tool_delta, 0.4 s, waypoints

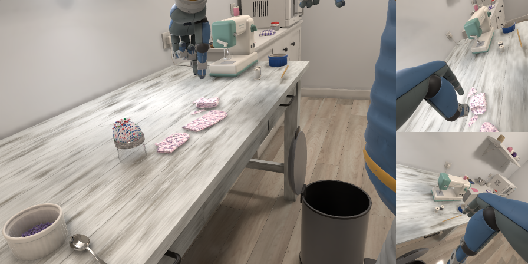R 419 63 1175, 0 100 0, -30 0 95, 154, tips 26 -17 196, 37 167 198, 7 168 200, -22 168 194. L -22 219 1019, 1 100 -1, 30 -1 -95, 18, tips 27 -43 197, 28 -103 199, 11 -70 118, -18 -65 105. Camera 1113, -4 40 92, 99 10 0

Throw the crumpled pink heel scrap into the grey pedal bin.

R500499500500500500500t500500500 L514493508501500500502t499500500i499496501m500500501r500500501
